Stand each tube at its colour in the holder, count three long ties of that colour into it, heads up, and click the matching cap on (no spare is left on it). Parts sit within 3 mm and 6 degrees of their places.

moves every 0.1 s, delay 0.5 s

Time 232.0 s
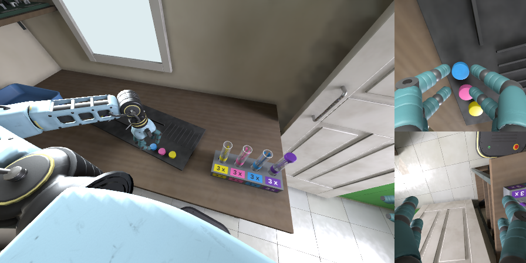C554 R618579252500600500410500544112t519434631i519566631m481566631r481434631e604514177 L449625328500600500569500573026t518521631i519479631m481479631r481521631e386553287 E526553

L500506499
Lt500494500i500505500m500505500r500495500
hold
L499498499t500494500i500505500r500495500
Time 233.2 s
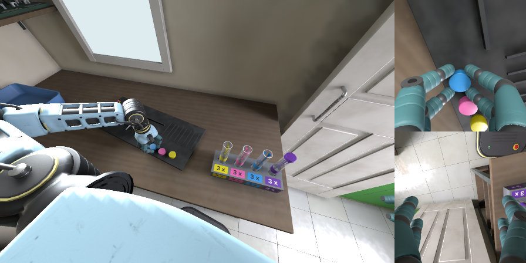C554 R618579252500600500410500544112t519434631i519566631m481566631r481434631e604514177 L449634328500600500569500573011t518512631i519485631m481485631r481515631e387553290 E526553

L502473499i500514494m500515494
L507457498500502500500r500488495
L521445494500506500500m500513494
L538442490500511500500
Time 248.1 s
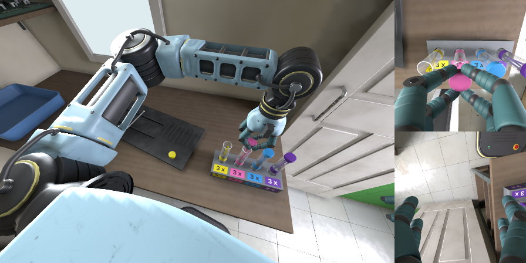C554 R617579252500600500410500544112t519434631i519566631m481566631r481434631e603514177 L543587304500600500597500474004t520508630i519488630m481492629r481508629e469536326 E526553

L499518500
L498518500
L498517499
L498512499
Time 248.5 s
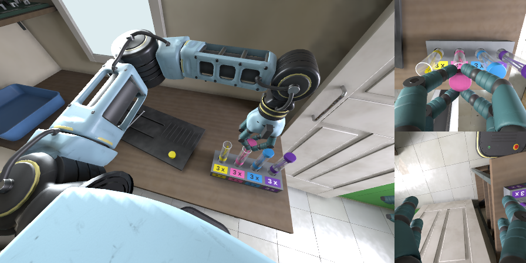C554 R617579252500600500410500544112t519434631i519566631m481566631r481434631e603514177 L543588304500600500597500475004t520508630i519488630m481492629r481508629e469536326 E526553

L498509499
hold
L499507501
L499504501
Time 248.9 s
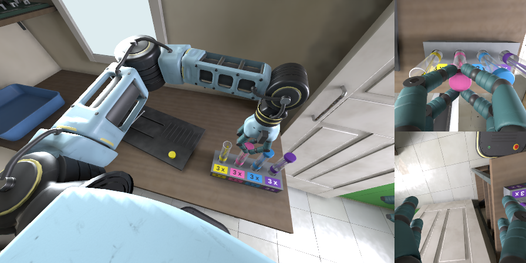C554 R617579252500600500410500544112t519434631i519566631m481566631r481434631e603514177 L543594304500600500597500475004t520508630i519488630m481492629r481508629e469539326 E526553

L499500500
L499499500
hold
L498500499
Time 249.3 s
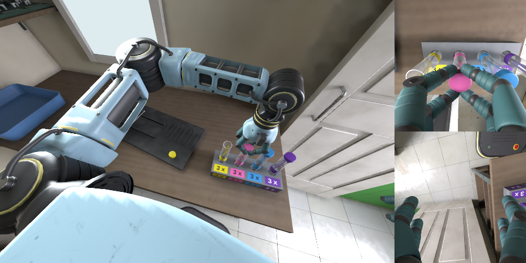C554 R618579252500600500410500544112t519434631i519566631m481566631r481434631e604514178 L543596305501600501597499475003t520508630i519488630m481492629r481508629e470540327 E526553

hold
hold
Lt499493497
Lt499498499i500507497m500505498r500495498
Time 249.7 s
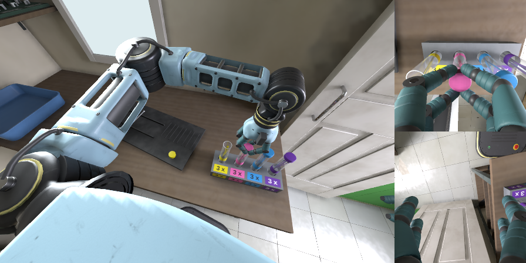C554 R618579252500600500410500544112t519434631i519566631m481566631r481434631e604514177 L543595305500600500597500475004t520508630i519488630m481492629r481508629e469540327 E526553

Lt499508501i500496500m500493501r500507501
Lt499515501i500489501m500485502r500515502
Lt499515501i500488501m500484502r500516502
Lt499514501i500489501m500487501r500516502
Lt498508500i500495500m500494500r500511501
Lt499501500i500498500m500498500r500503500
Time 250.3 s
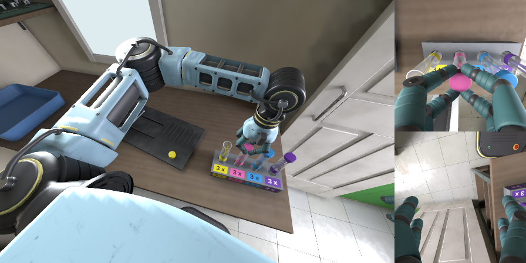C554 R617579252500600500410500544112t519434631i519566631m481566631r481434631e603514177 L543595304500600500597500475004t520508630i519488630m481492629r481508629e469540327 E526553

Lt500498500r500499500
L498496499t500495499i500506499m500506499r500492499
L498491500t500496500i500503500m500503500r500495500
L497479500t500497499i500505499m500505499r500495499
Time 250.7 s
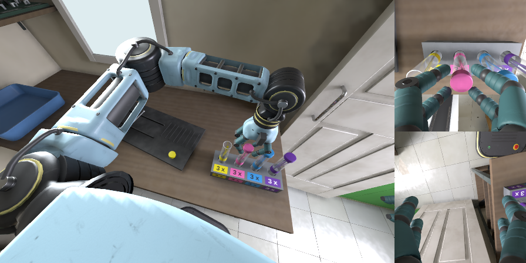C554 R617579252500600500410500544112t519434631i519566631m481566631r481434631e603514177 L543595304500600500597500475030t519524631i519478631m481478631r481522631e469540327 E526553

L493469502t500498500i500500501m500500501r500499500
L479470505t500497500i500505499m500505499r500494499
L463479509t500501500i500499500m500499500r500501500e465490506
L457495510500500501500t500500501i500499500m500499500
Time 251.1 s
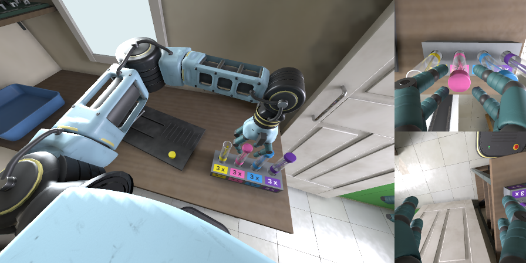C554 R617579252500600500410500544112t519434631i519566631m481566631r481434631e603514177 L543595304500600500597500475032t519525631i519476631m481476631r481525631e469540327 E526553

L460507510
L473512506
L486511503
hold
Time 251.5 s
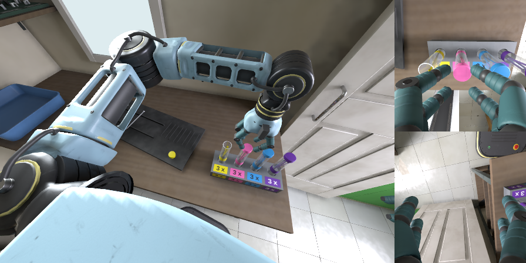C554 R617579252500600500410500544112t519434631i519566631m481566631r481434631e603514177 L540587305501600500597500475025t518521631i519480631m481480631r481520631e466536327 E526553

hold
hold
hold
hold
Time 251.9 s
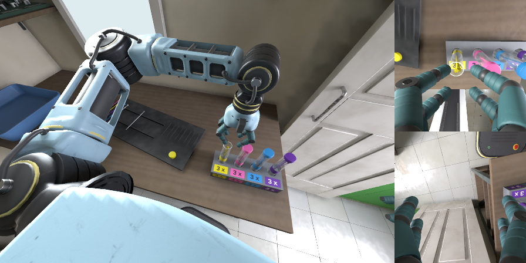C554 R618579252500600500410500544112t519434631i519566631m481566631r481434631e604514177 L528587308500600500597500475026t518521631i519479631m481479631r481521631e454536329 E526553

hold
L498500500
hold
hold
hold
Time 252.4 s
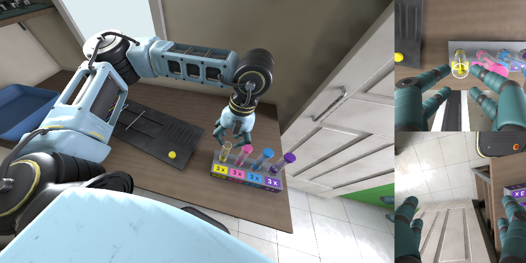C554 R618579252500600500410500544112t519434631i519566631m481566631r481434631e604514177 L527589308500600500597500474026t518521631i519479631m481479631r481522631e453537329 E526553

hold
L498502500
L498506500
L499513499
L499518499
L499521499
L499521499
L499516500500500499500
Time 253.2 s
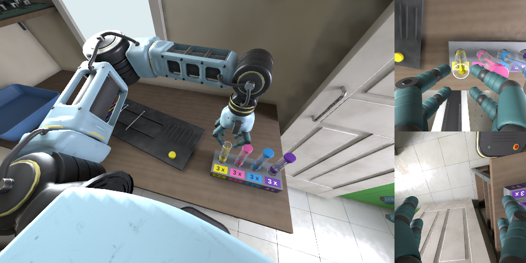C554 R618579252500600500410500544112t519434631i519566631m481566631r481434631e604514177 L527589309500600500597500475026t518521631i519479631m481479631r481522631e453537329 E526553

L499510500
L499505500
hold
hold
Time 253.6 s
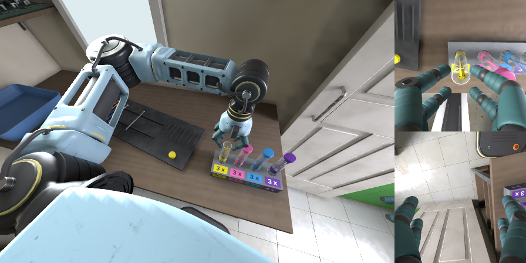C554 R618579252500600500410500544112t519434631i519566631m481566631r481434631e604514177 L527594309499600500597501474026t518521631i519479631m481479631r481522631e453540329 E526553

hold
Lt500494499i500504500m500504500r500496500
hold
Lm500504500
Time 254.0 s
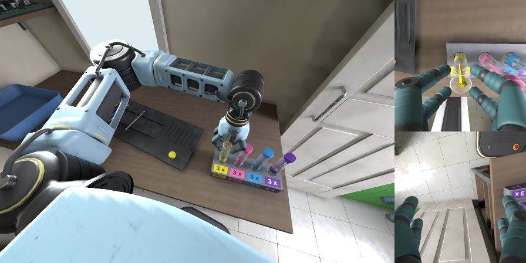C554 R618579252500600500410500544112t519434631i519566631m481566631r481434631e603514177 L527599309500600500597500474026t518521631i519479631m481479631r481522631e453542330 E526553

Lt500495500i500504500m500504500r500496500
Li500504500m500504500r500496500
Lt500496500m500504500r500496500
Lt500496500i500504500m500504500r500496500
Lt500496500i500504500m500504500r500496500
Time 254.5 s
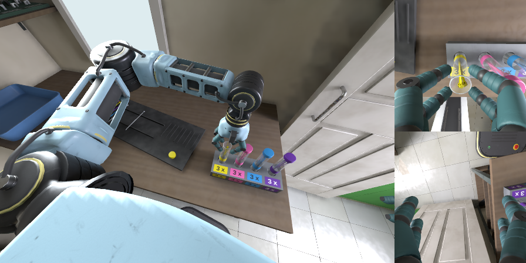C554 R618579252500600500410500544112t519434631i519566631m481566631r481434631e603514177 L527599309500600500597500474022t518519631i519480631m481480631r481520631e453542330 E526553

Lt500496500m500504500r500496500
Lt500495500i500504500m500499500r500496500
Lt500495500i500504500r500501500
Li500504500
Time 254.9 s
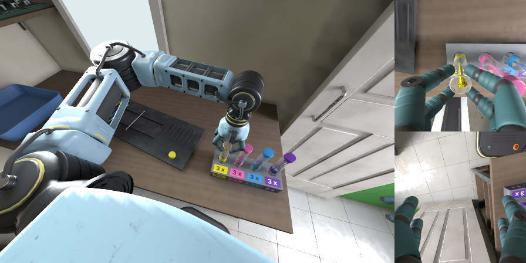C554 R618579252500600500410500544112t519434631i519566631m481566631r481434631e603514177 L527599309500600500597500474011t518512631i519486631m481485631r481515631e453542330 E526553

Li500505500
Li500505500
Lt500498499i500502499m500502499r500498499
Lt500494497i500507496m500508497r500492497
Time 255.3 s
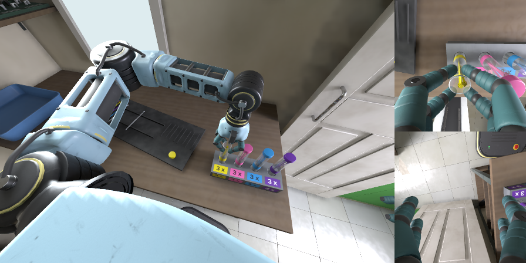C554 R618579252500600500410500544112t519434631i519566631m481566631r481434631e604514177 L527599309500600500597500474004t519509631i519488631m481487631r481513631e453542330 E526553

Lt500490495i500512493m500513495r500487495
Lt500491496i500512494
Lt500493497i500509496m500509497r500491497
hold
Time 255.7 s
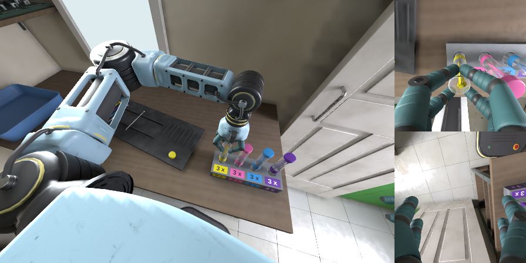C554 R618579252500600500410500544112t519434631i519566631m481566631r481434631e604514177 L527599309500600500597500474000t519506632i519492632m481486631r481514631e453542330 E526553

hold
L499496500
L499492500
L499484500
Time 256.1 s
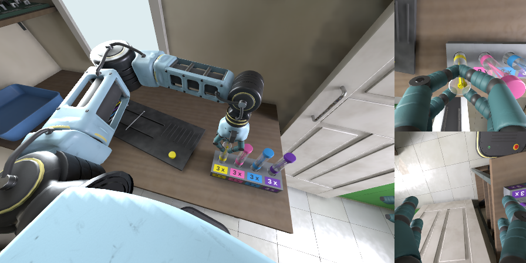C554 R618579252500600500410500544112t519434631i519566631m481566631r481434631e604514177 L527599309500600500597500474000t519502630i519495629m481488630r481511630e453542330 E526553

L498479499
L498480499
L498485500499500500500
L498492504497500500500
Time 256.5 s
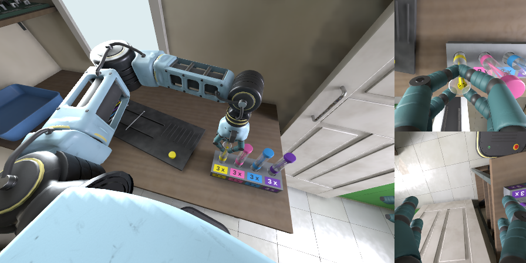C554 R618579252500600500410500544112t519434631i519566631m481566631r481434631e603514177 L527599309500600500597500474000t519502630i519495630m481488631r481511630e453542330 E526553

L498497508494500499500
L497501518488500499500
L496502527482500498500
L495505532478500497500
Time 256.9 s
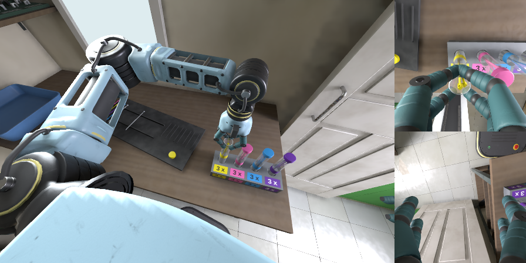C554 R618579252500600500410500544112t519434631i519566631m481566631r481434631e603514177 L527593309500600500597500474000t519502630i519495630m481488631r481511630e453540329 E526553

L495507533477500497500
L496507526482500498500
L497505517488500498500
L498503508494500499500
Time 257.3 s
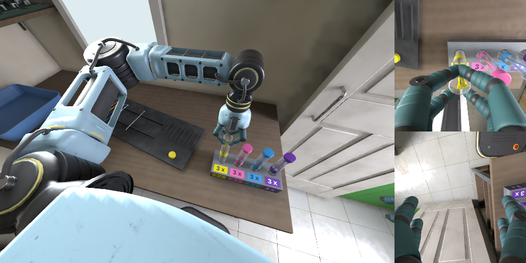C554 R618579252500600500410500544112t519434631i519566631m481566631r481434631e603514177 L527591311501600493597498475000t519502630i519495630m481488631r481511630e451541330 E526553

hold
L499499497503500500500
L499497492507499500500
L501494482513499501500
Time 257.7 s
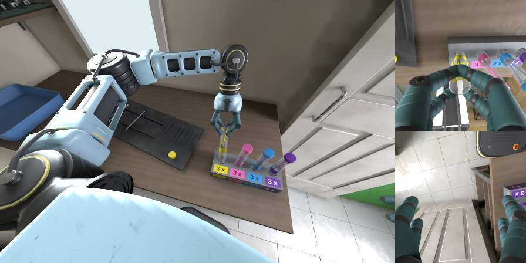C554 R618579252500600500410500544112t519434631i519566631m481566631r481434631e604514177 L525594322503594465596488477000t519502630i519495630m481488631r481511630e448547330 E526553

L502492473518500502500
L503492467522500502500e508477498
L502494466523500502500i500507496m500510496r500491496
L501496472519500502500t499495497i500509495m500511495r500489495
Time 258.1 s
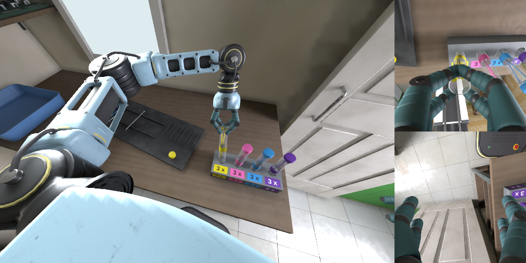C554 R618579252500600500410500544112t519434631i519566631m481566631r481434631e603514177 L525594323504593464596487477000t519502630i519495630m481488631r481511630e448549330 E526553

L500498481513500501500t499494497i500510495m500513495r500488495
L500501490507500501500t499495497i500509496m500511495r500490495
L499506496t500496499i500506498m500509497r500492497
L499514498i500506497
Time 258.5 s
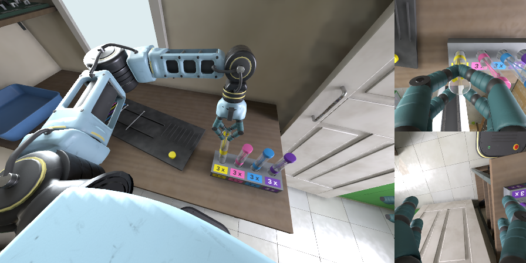C554 R618579252500600500410500544112t519434631i519566631m481566631r481434631e604514177 L526592315502599485597494475000t519502630i519495630m481488631r481511630e448544330 E526553

L499520499
L499519499
L499514500t499497498
L498507500
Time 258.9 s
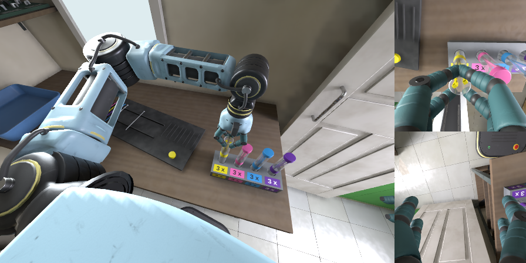C554 R618579252500600500410500544112t519434631i519566631m481566631r481434631e603514177 L527592309500600500597500475000t519502629i519495630m481488630r481511630e452538329 E526553

hold
hold
L499500499
hold
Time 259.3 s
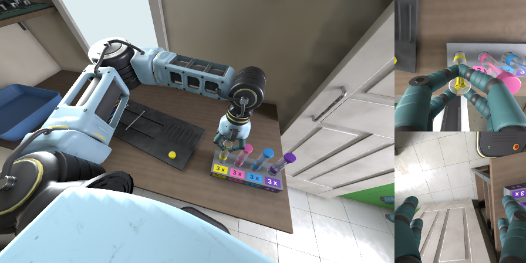C554 R618579252500600500410500544112t519434631i519566631m481566631r481434631e604514177 L527598309500600500597500475000t519502630i519495629m481488631r481511630e453541329 E526553

hold
hold
L499496500
L499492500
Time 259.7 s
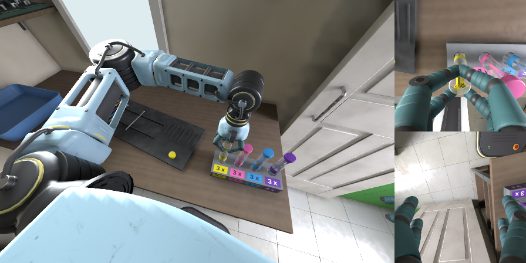C554 R618579252500600500410500544112t519434631i519566631m481566631r481434631e604514177 L527599309500600500597500475000t519502630i519495629m481488631r481511630e453542330 E526553

L499485500
L498479500
L498480500
L498485500499500500500
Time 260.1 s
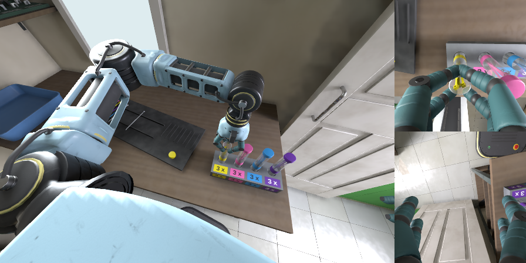C554 R618579252500600500410500544112t519434631i519566631m481566631r481434631e603514177 L527599309500600500597500475000t519502630i519495629m481488631r481511630e453542330 E526553

L497492503498500499500
L494497506495500497500
L488501514490500492500
L482503521485500488500
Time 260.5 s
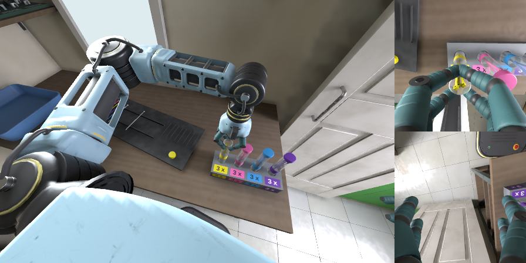C554 R618579252500600500410500544112t519434631i519566631m481566631r481434631e603514177 L527595309500600500597500475000t519502630i519495629m481488631r481511630e453540329 E526553

L478505527482500486500
L477508528481498486500t499496498i500507497m500509496r500490496
L482508523482489491500r500491496
L487506516484477498500
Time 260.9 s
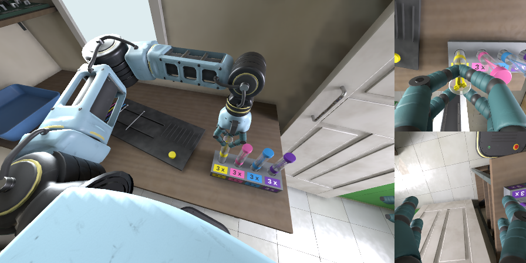C554 R618579252500600500410500544112t519434631i519566631m481566631r481434631e603514177 L526591310502600496597497475000t519502630i519495629m481488631r481511630e451539329 E526553

L493503508486465506500
L497501503487456513500e494494498
L499500500487451516500t500495498i500509496m500511496r500489496
L499499499487449518500t500494497i500510495m500512495r500488495
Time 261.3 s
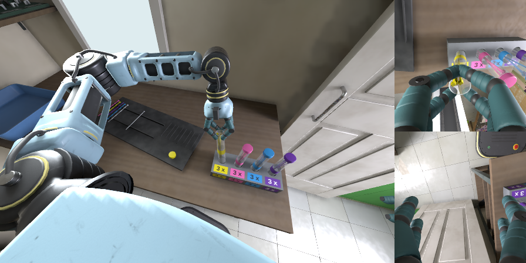C554 R618579252500600500410500544112t519434631i519566631m481566631r481434631e604514177 L520593318518595475595477479000t519502630i519495629m481488631r481511630e436547329 E526553

L499499499487449518500t500493497m500513495r500487495
L499499499487449518500i500510495
L499500500487449518500
L499500500487449518500
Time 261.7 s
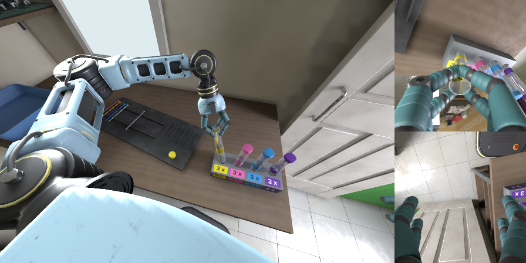C554 R618579252500600500410500544112t519434631i519566631m481566631r481434631e604514177 L518594321524592468596484524000t519502630i519495630m481488630r481511630e429549327 E526553

L499500499487449518500
L499499499487449518500e500489499
L499499499487449518500
L499499499487449518500
